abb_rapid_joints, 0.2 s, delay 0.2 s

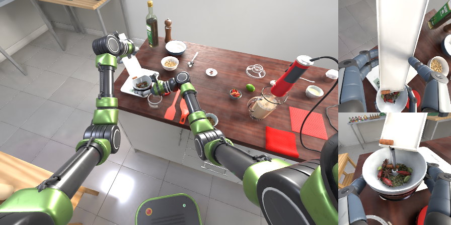R joints -6 30 66 74 -89 20, 726 42 60, 59 72 -35, 77 -63 0, 99, tips 0 -57 145, 12 59 146, -12 58 147. L joints -7 42 81 27 -70 108, 828 104 182, 62 11 -78, 33 -93 13, 61, tips 0 38 145, 12 -40 146, -12 -40 146. Torso joints 633. Base. Head -9 56. Camera 107 -10 696, 55 -8 -83, -15 -99 0
T_ROB_R: MoveAbsJ [-5.8,30.3,66.2,73.9,-88.5,20.5], vmax, fine, tool0;
T_ROB_R: g_MoveTo 98.8;
T_ROB_R: Set_thumb [0.0,-57.5,145.4];
T_ROB_R: Set_index [11.5,58.7,146.2];
T_ROB_R: Set_middle [-11.5,58.3,146.6];
T_ROB_L: MoveAbsJ [-7.4,42.1,81.4,26.7,-69.6,108.5], vmax, fine, tool0;
T_ROB_L: g_MoveTo 60.8;
T_ROB_L: Set_thumb [0.0,38.2,145.1];
T_ROB_L: Set_index [11.5,-39.7,146.2];
T_ROB_L: Set_middle [-11.5,-39.8,146.5];
Set_torso [632.9];
Set_base [0.0,0.0,0.0];
Set_head [-8.5,56.1];

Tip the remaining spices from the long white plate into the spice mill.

T_ROB_R: MoveAbsJ [-5.7,30.2,66.4,74.0,-88.6,20.6], vmax, fine, tool0;
T_ROB_R: g_MoveTo 84.2;
T_ROB_R: Set_thumb [0.0,-29.3,145.4];
T_ROB_R: Set_index [11.5,35.7,147.1];
T_ROB_R: Set_middle [-11.5,31.4,147.5];
T_ROB_L: MoveAbsJ [-8.7,39.2,86.0,26.1,-67.8,103.8], vmax, fine, tool0;
T_ROB_L: g_MoveTo 46.2;
T_ROB_L: Set_thumb [0.0,18.8,141.5];
T_ROB_L: Set_index [11.5,-23.5,144.2];
T_ROB_L: Set_middle [-11.5,-24.5,144.4];
Set_base [-0.1,0.0,0.0];
